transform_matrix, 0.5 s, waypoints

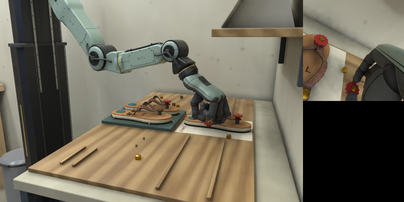R 823 57 55, 0 0 -100, 100 3 0, 12, tips 22 33 129, 24 77 131, 8 52 80, -13 49 72. Base. Camera 1212 -689 343, -63 74 -25, 76 65 0
matrix: -0.035 0.999 0.001 0.823 0.999 0.035 -0.002 0.057 -0.002 0.001 -1.000 0.055; gripper: 0.012; thumb: 0.022 0.033 0.129; index: 0.024 0.077 0.131; middle: 0.008 0.052 0.080; ring: -0.013 0.049 0.072
base: 0.000 0.000 0.000

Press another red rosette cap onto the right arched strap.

matrix: -0.276 0.961 -0.004 0.726 0.961 0.276 0.000 0.054 0.001 -0.003 -1.000 0.099; gripper: 0.000; thumb: 0.023 0.039 0.127; index: 0.025 0.071 0.128; middle: 0.008 0.053 0.076; ring: -0.013 0.051 0.068
